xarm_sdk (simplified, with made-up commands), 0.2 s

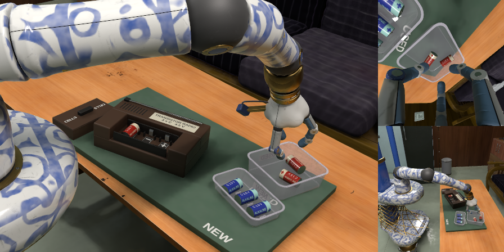R 720 38 567, 37 8 -93, 84 41 37, 44, tips 0 -36 146, 24 14 146, -23 14 146. Base. Camera 29 -635 1164, 45 72 -53, 87 -48 10
arm.set_servo_cartesian([720.0, 38.4, 566.8, 158.3, 4.6, 114.2])
arm.set_gripper_position(266)
arm.move_thumb(0.0, -35.8, 146.4)
arm.move_index(23.7, 14.0, 146.4)
arm.move_middle(-23.4, 14.3, 146.3)
base.move(0.0, 0.0, 0.0)

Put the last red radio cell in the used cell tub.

arm.set_servo_cartesian([684.7, 69.7, 588.1, 156.6, 9.9, 125.9])
arm.set_gripper_position(251)
arm.move_thumb(0.0, -30.7, 146.4)
arm.move_index(23.7, 14.4, 146.5)
arm.move_middle(-24.0, 14.5, 146.4)
base.move(0.1, 0.0, 0.0)
